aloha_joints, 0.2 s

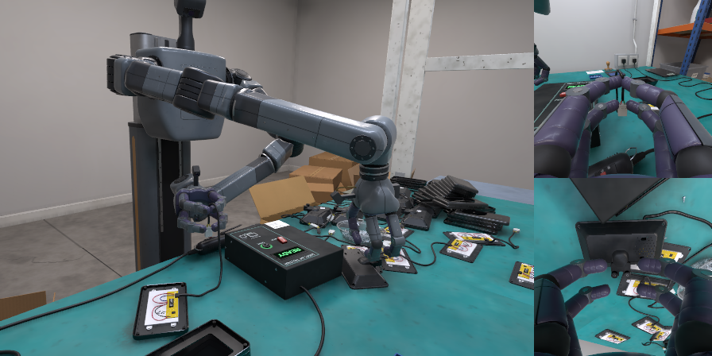R joints 83 5 -108 20 -67 74 54, 821 -54 54, 3 15 -99, -74 66 8, 42, tips 22 -31 156, 22 31 156, -22 31 156, -22 -30 156. L joints 61 2 -119 90 -38 -79 -154, 532 -296 114, 90 -44 0, -44 -90 0, 0, tips 21 5 175, 22 -9 176, -22 -14 175, -22 14 175. Torso joints 578. Camera 1104 -767 374, -63 74 -22, 75 66 4
[1.061, 0.034, -2.072, 1.577, -0.667, -1.376, -2.689, 0.00, 0.021, 0.005, 0.175, 0.022, -0.009, 0.176, -0.022, -0.014, 0.175, -0.022, 0.014, 0.175, 1.457, 0.081, -1.883, 0.343, -1.162, 1.296, 0.951, 0.28, 0.022, -0.031, 0.156, 0.022, 0.031, 0.156, -0.022, 0.031, 0.156, -0.022, -0.030, 0.156, 0.578]

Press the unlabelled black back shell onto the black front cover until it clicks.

[1.060, 0.033, -2.072, 1.577, -0.668, -1.377, -2.689, 0.00, 0.022, -0.025, 0.156, 0.022, 0.035, 0.146, -0.022, 0.029, 0.148, -0.022, -0.030, 0.148, 1.424, 0.060, -1.884, 0.301, -1.162, 1.275, 0.929, 0.28, 0.022, -0.031, 0.156, 0.022, 0.031, 0.156, -0.022, 0.031, 0.156, -0.022, -0.031, 0.156, 0.578]
